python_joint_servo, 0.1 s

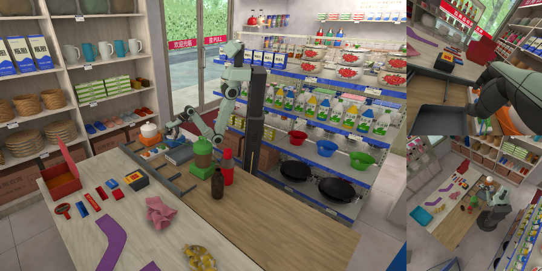R joints -17 9 139 12 -96 -1, 522 211 191, 18 20 -96, 87 43 25, 27, tips 20 24 148, 20 88 150, 8 52 89, -13 48 80. Torso joints 576. Base. Camera 82 1627 1043, 11 -86 -49, -99 -12 -1
arm.servo_j([-0.305, 0.150, 2.423, 0.205, -1.681, -0.019])
arm.gripper.move(0.027)
arm.move_thumb(0.020, 0.024, 0.148)
arm.move_index(0.020, 0.088, 0.150)
arm.move_middle(0.008, 0.052, 0.089)
arm.move_ring(-0.013, 0.048, 0.080)
torso.move(0.576)
base.move(0.000, 0.000, 0.000)

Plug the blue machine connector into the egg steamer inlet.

arm.servo_j([-0.307, 0.147, 2.429, 0.202, -1.683, -0.018])
arm.move_thumb(0.019, 0.024, 0.148)
arm.move_index(0.019, 0.087, 0.150)
arm.move_middle(0.007, 0.053, 0.090)
base.move(-0.029, 0.000, 0.000)
